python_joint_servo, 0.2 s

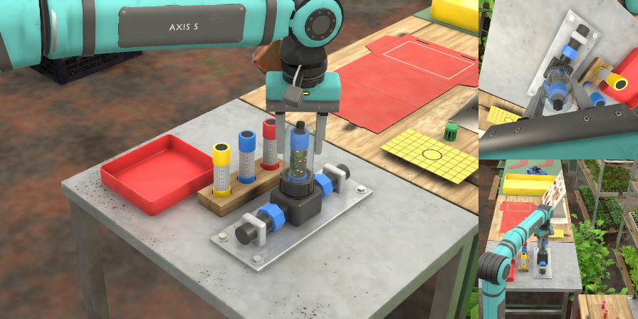R joints 12 -1 97 0 83 -67, 635 -118 145, 0 0 -100, -83 56 0, 49. Camera 23 -880 762, 45 70 -55, 84 -54 1
arm.servo_j([0.203, -0.024, 1.701, -0.001, 1.457, -1.178])
arm.gripper.move(0.049)

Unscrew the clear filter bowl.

arm.servo_j([0.205, -0.025, 1.697, 0.001, 1.471, -1.774])
arm.gripper.move(0.040)
